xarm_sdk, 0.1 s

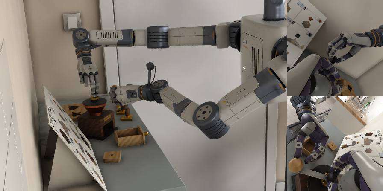R 659 -338 189, 0 0 -100, -6 100 0, 20, tips 15 28 124, 24 63 126, 6 63 125, -10 40 66, -22 39 59. L 568 -336 181, 24 -96 -17, -97 -24 0, 12, tips 15 -33 124, 21 -60 126, 4 -60 125, -12 -61 122, -27 -63 109. Camera 842 1465 747, -20 -93 -31, -97 23 -6
right.set_servo_cartesian([659.4, -338.1, 189.4, 179.8, 0.0, -176.4])
right.set_gripper_position(175)
right.move_thumb(15.2, 28.4, 124.3)
right.move_index(23.9, 63.5, 125.5)
right.move_middle(6.5, 62.9, 125.2)
right.move_ring(-10.0, 40.3, 66.2)
right.move_little(-21.5, 38.7, 59.4)
left.set_servo_cartesian([567.8, -335.9, 180.7, 179.3, -79.9, -75.3])
left.set_gripper_position(105)
left.move_thumb(15.0, -33.2, 124.2)
left.move_index(20.9, -60.1, 125.5)
left.move_middle(4.1, -60.0, 125.3)
left.move_ring(-12.5, -61.0, 121.8)
left.move_little(-27.5, -62.7, 109.1)

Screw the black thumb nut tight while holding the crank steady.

right.set_servo_cartesian([659.4, -338.2, 189.4, 179.8, 0.0, -180.4])
right.set_gripper_position(162)
right.move_thumb(15.2, 27.4, 124.3)
right.move_index(23.9, 64.5, 125.5)
right.move_middle(6.4, 61.7, 125.0)
right.move_ring(-10.0, 40.4, 66.2)
right.move_little(-21.3, 38.6, 59.4)
left.set_servo_cartesian([567.5, -336.3, 180.9, 179.4, -79.9, -75.4])
left.set_gripper_position(102)
left.move_thumb(15.1, -32.9, 124.2)
left.move_index(20.9, -60.7, 125.6)
left.move_middle(4.1, -59.6, 124.6)
left.move_little(-27.4, -62.7, 109.1)
